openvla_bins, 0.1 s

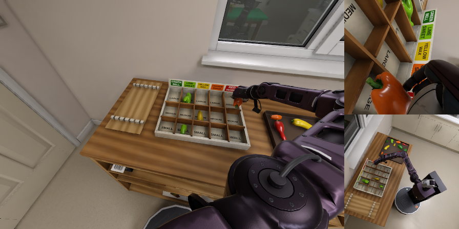R 359 -82 713, 38 21 90, -82 -38 43, 27, tips 13 11 104, 12 63 105, 6 38 52, -8 36 47, -18 35 43. Base. Head -34 49. Camera 583, 0 -66 -75

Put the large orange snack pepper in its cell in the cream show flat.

113 120 136 130 114 115 38 128 128 128 128 128 128 128 128 128 128 128 128 128 128 128 128 128 128 128 128
